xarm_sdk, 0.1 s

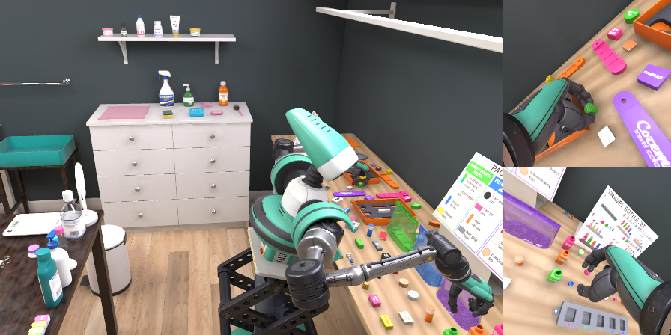R 387 -503 201, -1 1 -100, 99 -14 -1, 35, tips 15 21 124, 24 72 126, 6 72 126, -10 40 66, -21 40 59. L 533 555 25, 1 0 -100, -100 -2 -1, 17, tips 15 -31 124, 24 -63 125, 7 -63 125, -10 -40 65, -21 -39 58. Base. Camera -267 -1211 953, 11 90 -42, 99 -12 2
right.set_servo_cartesian([386.9, -503.0, 201.3, -179.6, -0.3, 82.1])
right.set_gripper_position(313)
right.move_thumb(14.9, 21.5, 123.9)
right.move_index(23.8, 71.8, 125.5)
right.move_middle(5.9, 71.8, 125.5)
right.move_ring(-9.8, 40.2, 66.4)
right.move_little(-21.1, 39.5, 59.4)
left.set_servo_cartesian([533.0, 555.1, 24.9, -179.6, 0.1, -88.9])
left.set_gripper_position(148)
left.move_thumb(15.2, -31.3, 123.8)
left.move_index(23.8, -62.6, 125.2)
left.move_middle(6.6, -63.5, 124.8)
left.move_ring(-9.8, -40.2, 64.6)
left.move_little(-21.0, -39.2, 58.1)
base.move(0.0, 0.0, 0.0)

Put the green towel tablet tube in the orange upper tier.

right.set_servo_cartesian([386.9, -503.2, 201.3, -179.6, -0.3, 82.1])
right.set_gripper_position(308)
right.move_thumb(14.8, 21.6, 123.9)
right.move_ring(-9.8, 40.4, 65.9)
right.move_little(-21.7, 39.5, 59.6)
left.set_servo_cartesian([532.6, 555.0, 27.7, -179.6, 0.1, -88.9])
left.set_gripper_position(9)
left.move_thumb(16.1, -42.8, 120.4)
left.move_index(22.8, -55.9, 123.4)
left.move_middle(5.5, -57.2, 122.9)
left.move_ring(-9.9, -40.1, 61.7)
left.move_little(-20.0, -39.1, 55.2)
